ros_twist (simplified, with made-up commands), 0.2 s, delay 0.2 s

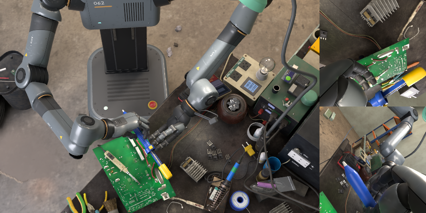R 540 35 176, 16 42 -89, -51 81 29, 16, tips 17 30 123, 25 62 125, 6 62 124, -13 56 121. L 574 101 170, 58 -81 10, 2 14 99, 53, tips 17 -12 123, 27 -81 124, 6 -81 124, -16 -81 121. Camera 1071 32 1545, -41 5 -91, 8 100 2

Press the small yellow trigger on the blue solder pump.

right_twist: {linear: {x: 0.042, y: -0.103, z: -0.113}, angular: {x: -0.20, y: -0.39, z: 0.04}}
right_gripper: {position: 0.001}
right_thumb: {thumb_x: 0.000, thumb_y: 0.000, thumb_z: 0.000}
right_index: {index_x: 0.000, index_y: 0.000, index_z: 0.000}
right_middle: {middle_x: 0.000, middle_y: 0.000, middle_z: 0.000}
right_ring: {ring_x: 0.000, ring_y: 0.000, ring_z: 0.000}
left_twist: {linear: {x: -0.058, y: 0.077, z: 0.055}, angular: {x: 0.00, y: 0.00, z: 0.00}}
left_gripper: {position: 0.053}
left_thumb: {thumb_x: 0.000, thumb_y: 0.000, thumb_z: 0.000}
left_index: {index_x: 0.000, index_y: 0.000, index_z: 0.000}
left_middle: {middle_x: 0.000, middle_y: 0.000, middle_z: 0.000}
left_ring: {ring_x: 0.000, ring_y: 0.000, ring_z: 0.000}
